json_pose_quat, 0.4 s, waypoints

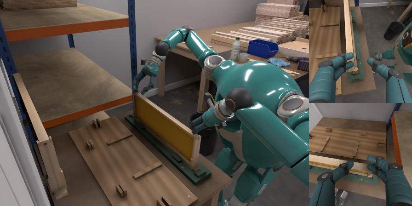R 453 -289 195, 63 30 -71, 43 -90 0, 32, tips 0 -25 145, 12 24 147, -12 24 146. L 341 86 195, 3 -62 -79, -100 -5 0, 31, tips 0 25 145, 12 -24 147, -12 -23 146. Base. Camera 753 637 676, -33 -80 -50, -93 38 0
{"right": {"position": [0.453, -0.289, 0.195], "rotation": [0.084, -0.902, -0.205, -0.371], "gripper": 0.032, "thumb": [0.000, -0.025, 0.145], "index": [0.012, 0.024, 0.147], "middle": [-0.012, 0.024, 0.146]}, "left": {"position": [0.341, 0.086, 0.195], "rotation": [0.225, 0.686, -0.651, 0.236], "gripper": 0.031, "thumb": [0.000, 0.025, 0.145], "index": [0.012, -0.024, 0.147], "middle": [-0.012, -0.023, 0.146]}, "base": [0.000, 0.000, 0.000]}

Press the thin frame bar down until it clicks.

{"right": {"position": [0.453, -0.288, 0.184], "gripper": 0.031, "index": [0.012, 0.023, 0.147]}, "left": {"position": [0.343, 0.086, 0.183], "rotation": [0.225, 0.686, -0.651, 0.235], "thumb": [0.000, 0.024, 0.145], "index": [0.012, -0.023, 0.146], "middle": [-0.012, -0.024, 0.146]}}
